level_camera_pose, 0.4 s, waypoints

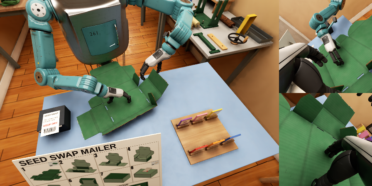R -115 654 398, 7 100 -1, 99 -7 14, 96, tips 18 -14 119, 21 99 125, 4 99 125. L 56 490 459, -6 100 -3, 87 7 49, 74, tips 15 -2 124, 21 -92 125, 4 -92 125. Base. Camera 667, 0 82 57, 100 0 0
R471663350507600499599493514096t500500500i500500500m500500500 L514622365494600497587507549074t500500500i500500500m500500500 B500500500

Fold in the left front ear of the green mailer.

R470668349500600500599500513096t502500501i500499500m499499502 L510627361495600498587506549075
